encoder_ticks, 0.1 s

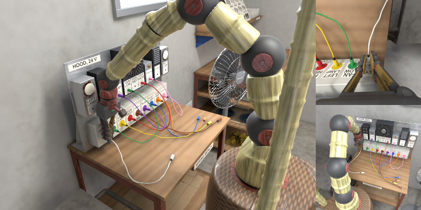R joints -14 12 30 91 -4 36 17, 627 136 87, 19 0 -98, 0 100 0, 11. Torso joints 171. Camera -63 692 679, 53 -71 -47, -81 -58 -4
1890,2188,2393,3083,1998,2456,2247,11,171

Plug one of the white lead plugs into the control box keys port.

1891,2190,2392,3076,1984,2441,2257,0,171
